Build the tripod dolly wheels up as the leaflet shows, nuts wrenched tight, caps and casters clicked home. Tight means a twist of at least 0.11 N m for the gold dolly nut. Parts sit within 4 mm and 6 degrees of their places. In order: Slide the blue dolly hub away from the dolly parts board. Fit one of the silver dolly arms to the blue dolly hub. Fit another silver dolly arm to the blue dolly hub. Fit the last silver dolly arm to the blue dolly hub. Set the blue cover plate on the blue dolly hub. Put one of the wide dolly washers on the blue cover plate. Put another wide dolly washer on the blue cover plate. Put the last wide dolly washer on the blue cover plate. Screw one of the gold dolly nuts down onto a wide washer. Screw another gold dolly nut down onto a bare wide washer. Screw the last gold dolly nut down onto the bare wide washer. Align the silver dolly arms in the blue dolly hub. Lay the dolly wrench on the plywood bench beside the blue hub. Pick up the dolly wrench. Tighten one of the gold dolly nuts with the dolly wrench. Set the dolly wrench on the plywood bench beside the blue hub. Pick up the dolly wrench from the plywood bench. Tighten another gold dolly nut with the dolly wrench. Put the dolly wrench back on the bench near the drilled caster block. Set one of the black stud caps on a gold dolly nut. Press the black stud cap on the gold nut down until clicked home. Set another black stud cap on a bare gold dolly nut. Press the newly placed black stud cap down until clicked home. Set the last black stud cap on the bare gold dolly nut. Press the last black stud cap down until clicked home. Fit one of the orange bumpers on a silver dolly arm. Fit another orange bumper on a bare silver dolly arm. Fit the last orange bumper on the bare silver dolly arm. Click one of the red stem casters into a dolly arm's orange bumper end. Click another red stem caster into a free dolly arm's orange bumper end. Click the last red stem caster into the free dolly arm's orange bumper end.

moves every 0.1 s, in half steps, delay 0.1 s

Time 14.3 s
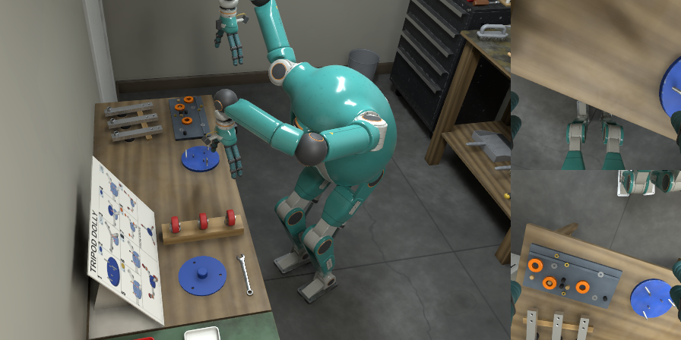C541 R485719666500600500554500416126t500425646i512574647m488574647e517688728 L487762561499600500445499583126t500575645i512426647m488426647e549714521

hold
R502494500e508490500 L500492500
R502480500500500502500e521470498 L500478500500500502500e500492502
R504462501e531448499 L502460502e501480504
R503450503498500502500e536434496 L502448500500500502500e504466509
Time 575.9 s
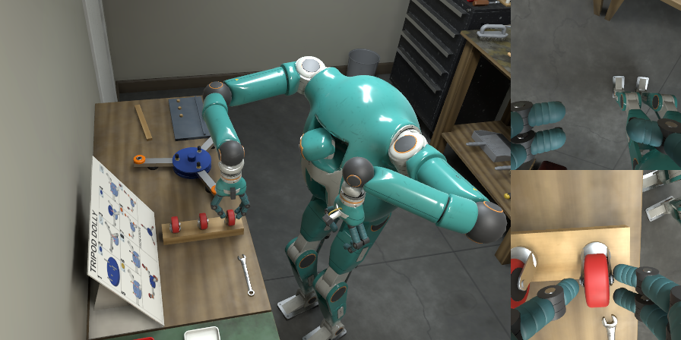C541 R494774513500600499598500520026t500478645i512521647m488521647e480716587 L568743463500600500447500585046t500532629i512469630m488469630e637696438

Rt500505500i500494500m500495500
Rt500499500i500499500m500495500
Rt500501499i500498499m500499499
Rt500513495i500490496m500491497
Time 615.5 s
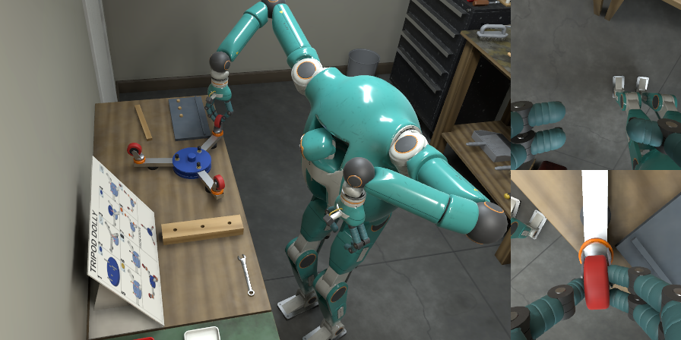C541 R480771635500600501409500542013t500486644i512516646m488516646e525680685 L568743463500600500447500585046t500532629i512469630m488469630e637697438

hold
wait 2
R498518502t500515494i500487496m500487496
R498508502t500500501i500499500m500499500
R500498502t500499500i500501500m500501500
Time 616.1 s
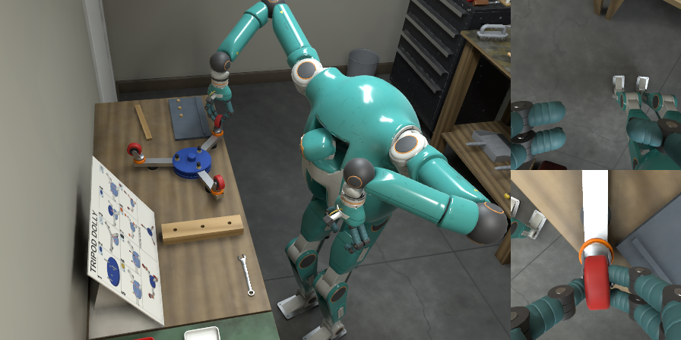C541 R480771635500600501409500542013t500486644i512516646m488516646e525680684 L568743463500600500447500585046t500532629i512469630m488469630e637697438

R500488502t500498500i500503500m500503500
R500476500t500497499i500503500m500503500
R500464500t500492500i500508500m500508500
R502458500t500482500i500515500m500515500
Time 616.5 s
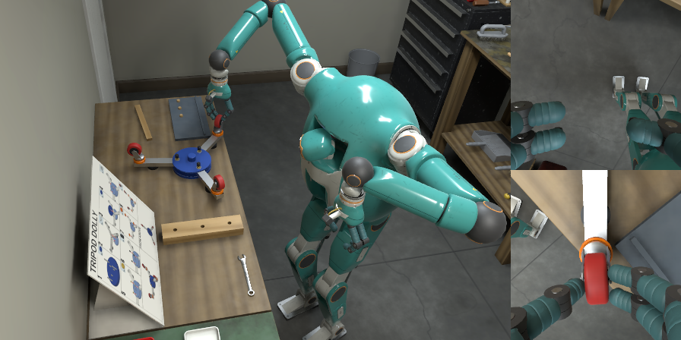C541 R480768635500600501409500542019t500482645i512519646m488519646e527679685 L568742463500600500447500585046t500532629i512469630m488469630e637696438

R501454496t500481501i500517500m500517500
R505446475
R507442449
R512452424i500503500
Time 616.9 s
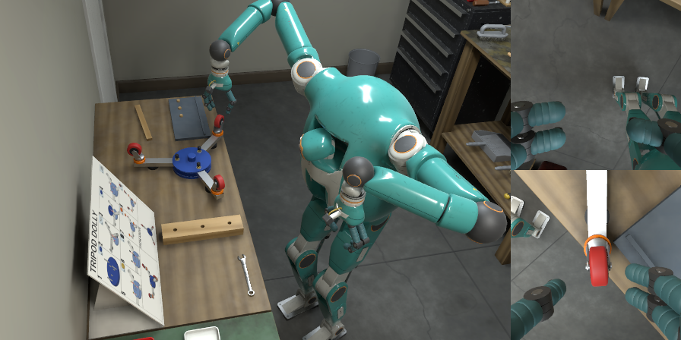C541 R480758633500600501409500542054t500464645i512535647m488535647e530678685 L568742463500600500447500585046t500532629i512469630m488469630e637696438

R514460405500500498500
R515464399t500499500
R515466401500500498500
R514468407 L500500500
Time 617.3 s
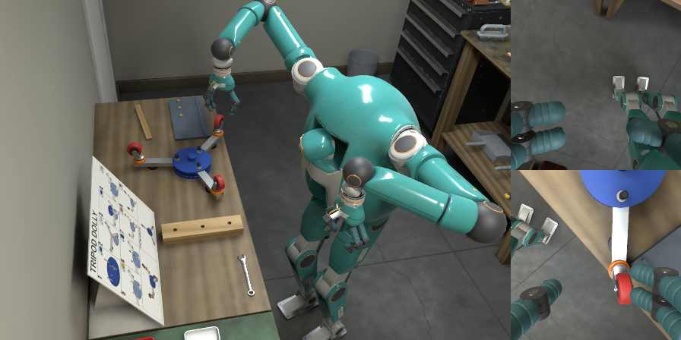C541 R483748614500600501409500543058t500462646i512537647m488538647e516683681 L568742463500600500447500585046t500532629i512469630m488469630e637696438

R511470416
R510478436e439516450
R506486457e463506465
R503494479
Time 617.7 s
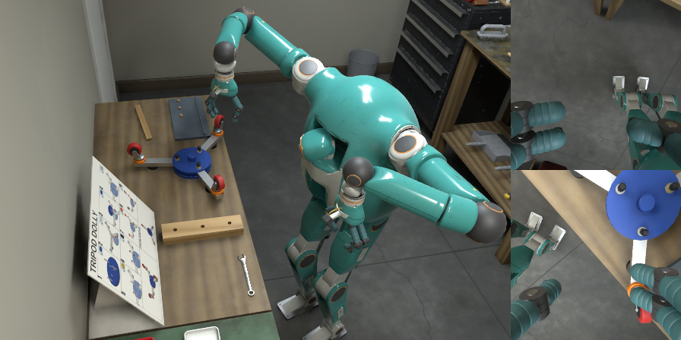C541 R486742596501600501410500543059t500461646i512537647m488538647e499689670 L568742463500600500447500585046t500532629i512469630m488469630e637696438

hold
R500500500
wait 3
R500502500
hold
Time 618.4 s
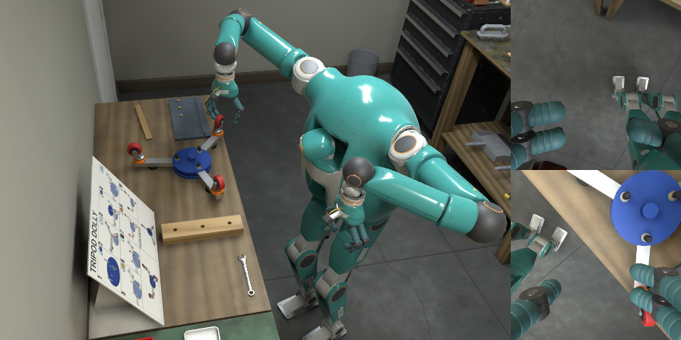C541 R486741594501600500410500543059t500461646i512537647m488538647e496690667 L568742463500600500447500585046t500532629i512469630m488469630e637696438

hold
R500502500
hold
hold
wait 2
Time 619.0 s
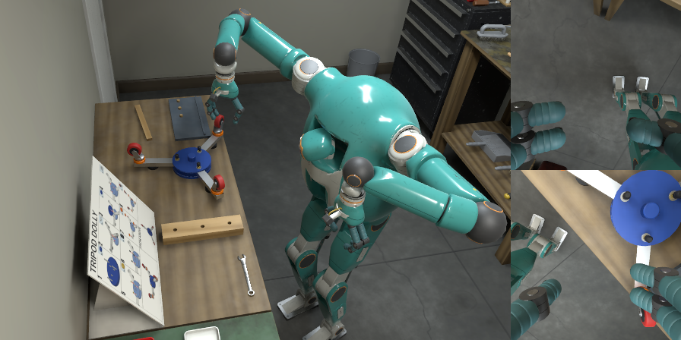C541 R486741594501600500410501543059t500461646i512537647m488538647e496690667 L568742463500600500447500585046t500532629i512469630m488469630e637696438

hold
hold
hold
hold
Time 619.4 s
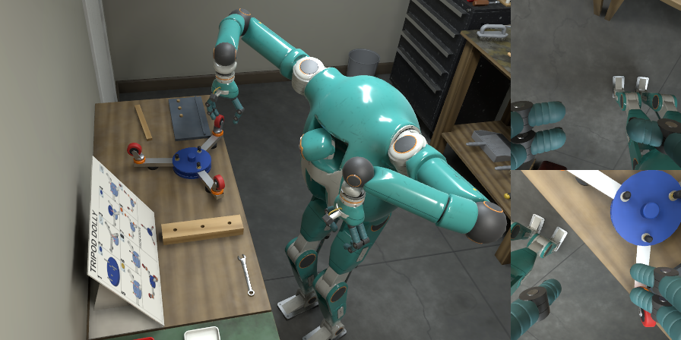C541 R486741594501600501410501543059t500461646i512537647m488538647e496690667 L568742463500600500447500585046t500532629i512469630m488469630e637697438

hold
